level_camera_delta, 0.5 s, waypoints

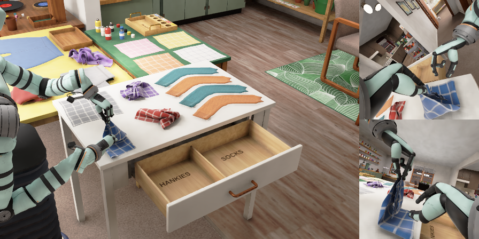R -254 927 1235, 9 64 76, 75 -55 37, 12, tips 13 22 104, 13 56 105, 5 36 62. L -272 867 1300, 16 99 -7, -91 17 37, 0, tips 12 -32 106, 14 -44 106, 6 -38 53. Base. Camera 1853, 1 55 84, 100 -2 0

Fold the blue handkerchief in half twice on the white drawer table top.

R498501499500506501501t500500500i500501499m500500500 L508500487499500499501t502481493i503519492m500500500 B500500500
